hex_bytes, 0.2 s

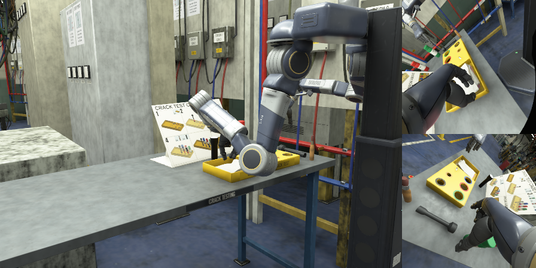R 406 291 1594, -1 100 0, -81 0 -58, 72, tips 15 -12 123, 15 105 124, 6 43 74, -10 40 66, -22 39 59. L 97 319 1168, 0 100 -1, -81 0 -59, 20, tips 15 -29 124, 23 -64 125, 6 -64 125, -10 -40 66, -21 -39 60. Base. Camera 420, 0 20 98, 100 2 0

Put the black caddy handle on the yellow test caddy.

81581290E8008008007407FC8C780E7F677980F8008008008008008008008008007F382489A7FE80180EC9F800800800800800800800800800800800800800800800800800800
